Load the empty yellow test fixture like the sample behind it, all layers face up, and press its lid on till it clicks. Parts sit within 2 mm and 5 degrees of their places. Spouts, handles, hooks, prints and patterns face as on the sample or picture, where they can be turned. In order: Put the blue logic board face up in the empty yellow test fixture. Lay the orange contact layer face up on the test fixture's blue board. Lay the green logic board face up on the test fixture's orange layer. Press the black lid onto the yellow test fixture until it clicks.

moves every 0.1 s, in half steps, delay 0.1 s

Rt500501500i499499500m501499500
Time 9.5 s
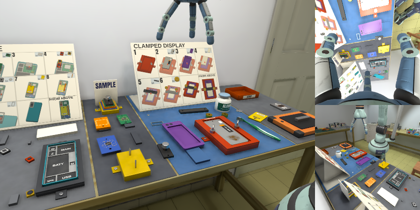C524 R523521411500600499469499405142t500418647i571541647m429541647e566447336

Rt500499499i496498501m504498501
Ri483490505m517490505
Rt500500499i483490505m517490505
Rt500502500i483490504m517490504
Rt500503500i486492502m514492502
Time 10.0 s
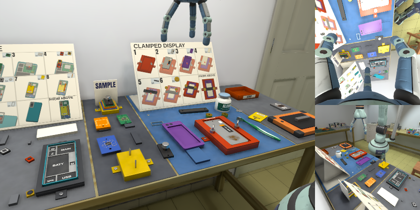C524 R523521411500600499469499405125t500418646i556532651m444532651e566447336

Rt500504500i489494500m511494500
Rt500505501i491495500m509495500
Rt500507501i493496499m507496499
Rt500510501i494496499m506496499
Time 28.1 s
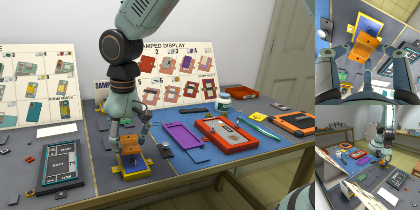C524 R483586368500600500405500470056t500455647i526516647m473516647e537461340

R512506474500488500500
hold
hold
hold
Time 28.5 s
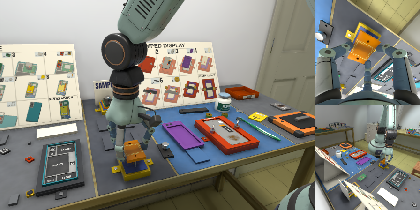C524 R486587363500600500408500462056t500455647i526516647m473516647e538460338

hold
R500506503
R501510506499500502500
R501512506
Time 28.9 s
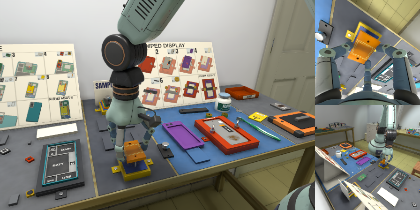C524 R486588364500600500408500462056t500455647i526516647m473516647e538460338

R500510503
R500508500
R500506500
R500508500
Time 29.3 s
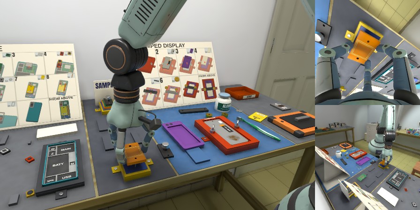C524 R486590364500600499408499462056t500455647i526516647m473516647e537461339

R500512500
R500514500
R500514500
R500514500
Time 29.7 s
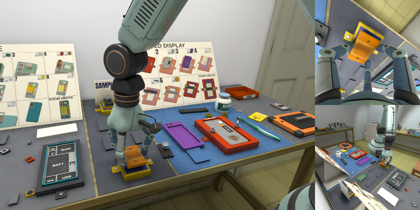C524 R486593364500600499408499462056t500455647i526516647m473516647e536462340

R500510500
hold
R500502500m501497500
Rt500507499
Ri498497499
Rt500493500i503502500m497502500
hold
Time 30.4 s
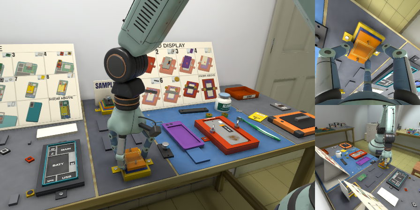C524 R486594364499600499407499462056t500454647i526516647m473516647e535463341

Rt500493500m498501500
Rt500493500i504501500m497501500
Rt500493499i504501500m496501500
Ri505501500
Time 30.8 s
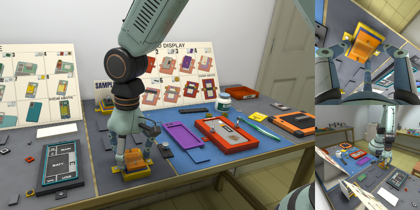C524 R486594364499600499408499462064t500447647i528518647m472517647e535463341

Rt500497500i505502501m495501501
hold
hold
hold
R500476500
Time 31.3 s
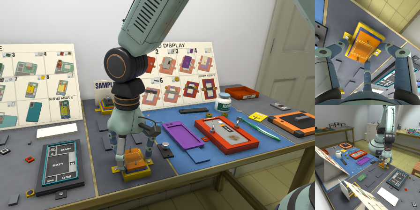C524 R486594364500600499408499462073t500441647i533519647m468518647e535463341

R499452504500504500500
R497446528500518500500t500501500i498500500m501501500
R495454554500536500500t500502499i498499499m501500499
R493474562500560500500
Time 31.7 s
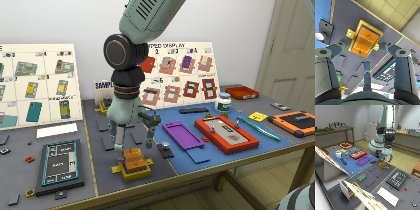C524 R485586366499600499406499467075t500441647i534520648m467519648e539460340

R493494560500580500500
R493502555498588499500t500501500
R495502554498590499500
R495502554500590500500i501500500
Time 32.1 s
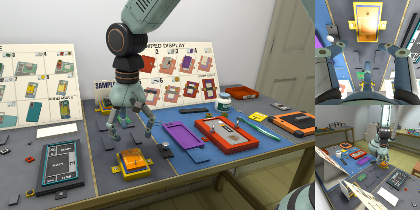C524 R484583380500600499402500521071t500443646i532519647m468518647e538462344

R495502554500588500500
R495502554500588500500
R493502555500590500500
R495502554500588500500
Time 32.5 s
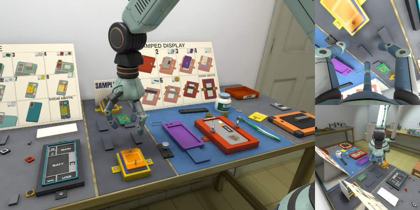C524 R483584391500600499437501578071t500444646i533519647m468518647e536466350

R493502555502590501500
R495502556500590500500
R493500555500590500500
R495502554500590500500
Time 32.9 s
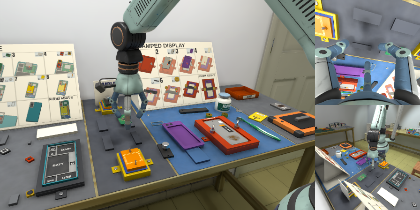C524 R481584403500600499499501600071t500444646i533519647m468518647e534470356

R495502554502590501500
R495502554502588501500
R493504555500588500500
R493514562500580500500
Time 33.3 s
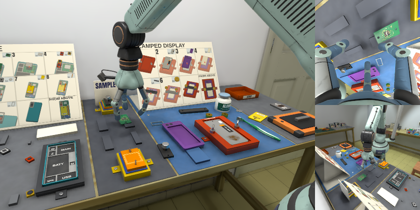C524 R480584415500600500562500579071t500444646i533519647m468518647e533476363

R492524567500566500500
R494534558502538501500
R495536539
R498522519
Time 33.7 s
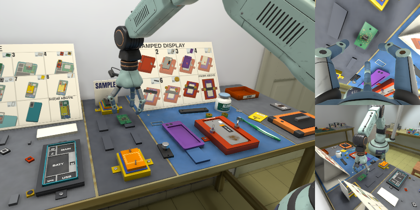C524 R479589428500600500591500542071t500444646i533519647m468518647e530486371

hold
R500500500
R500500500500500500500
hold
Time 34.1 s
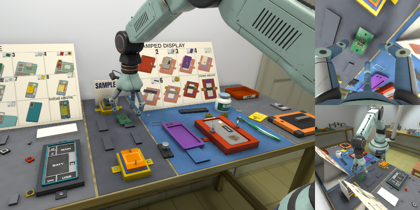C524 R478592431500600500591500542071t500444646i533519647m468518647e530488373

R500502500
R498510499
R498518499
R498520499
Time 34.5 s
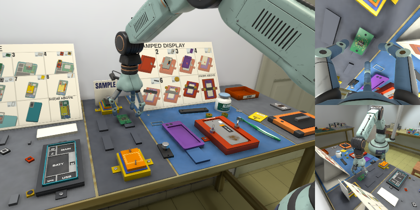C524 R478593431500600500591500541071t500444646i533519647m468518647e529489373

R500520500
R500520500
R500518500
R500514500
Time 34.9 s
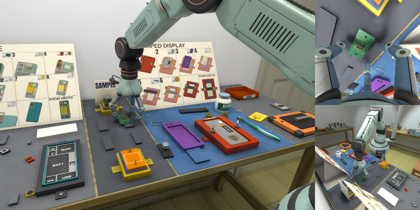C524 R478598431500600500591500541071t500444646i533519647m468518647e529491374

R500510500
hold
hold
hold
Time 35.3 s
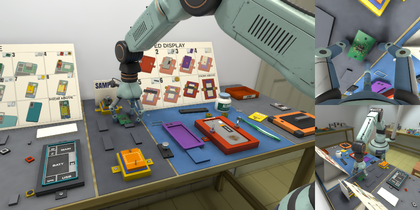C524 R478600431500600500591500542071t500444646i533519647m468518647e528492374

Rt500506500i498499500m502499500
hold
Rt500506500
Rt500506500i498499500m502499500
Rt500505500i498499500m502499500
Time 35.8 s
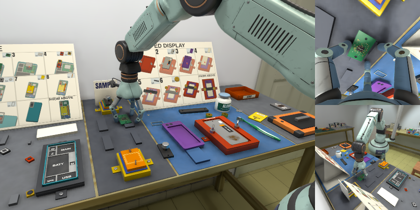C524 R478600431500600500591500542065t500450646i531518647m470518647e528492374

Rt500505500m502499500
Rt500504500i498499500m502499500
Rt500504500i498499500m502499500
Rt500504500i498499500m502499500
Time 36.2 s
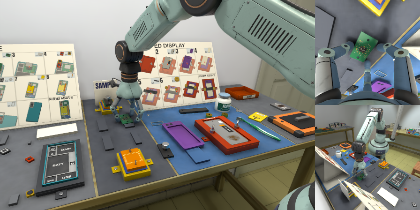C524 R478600431500600500591500542058t500456647i529517647m472516647e528492374

Rt500504500i498499500m502499500
Rt500504500i498499500
Rt500504500
R500496500m501499500
R500480500t500504500i498499500m502498500
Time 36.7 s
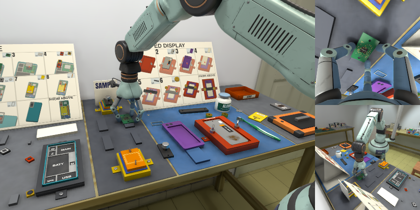C524 R478600431500600500591500542052t500460647i527516647m473516647e528492374

R501458498500498500500t500504500
R502444491500484500500t500505499i499498500m501497499
R502440481500466500500t500506499i499497500m501496499
R505454464500442497500i499496500
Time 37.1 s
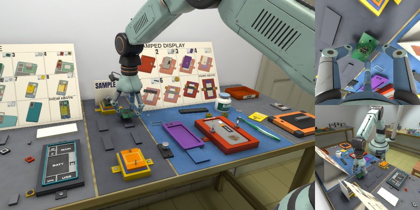C524 R478592430499600500589500546051t500461647i526516647m474516647e530488372

R506474449500424497500t500506498i499496499m502496499
R506490442500416500500
R507498440500416500500
R506500442498416499500
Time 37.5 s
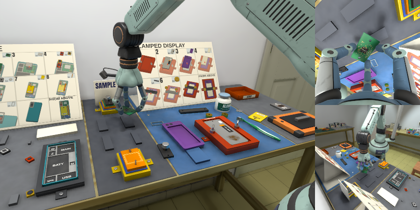C524 R479585420500600500554500584051t500461647i526516647m474516647e532479365

R505500441498414499500
R506500442500414500500
R507500440501414498500
R507500440501416498500
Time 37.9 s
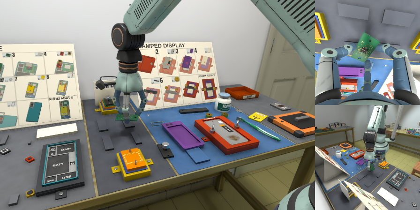C524 R481585407500600500493500600051t500461646i526516647m474516647e534472358

R505500441498416499500
R506500442498416499500
R506500442500414500500
R507500440500416500500
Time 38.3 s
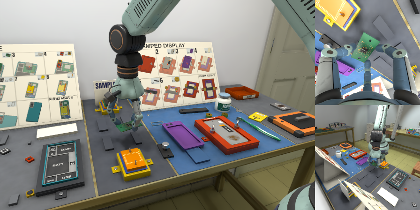C524 R482585394500600500435500576051t500461646i526516647m474516647e535467352

R507500440500414500500
R506502442500414497500
R506504442500416497500
R505508436500414500500
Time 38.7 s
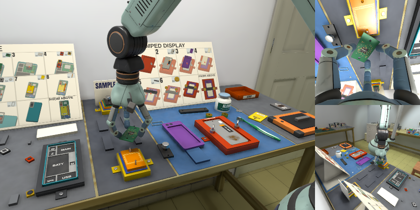C524 R484585382500600500402500521051t500461646i526516647m474515647e537463346

R505510436500420500500
R506512442500446500500
R505510454498472499500
R504506475
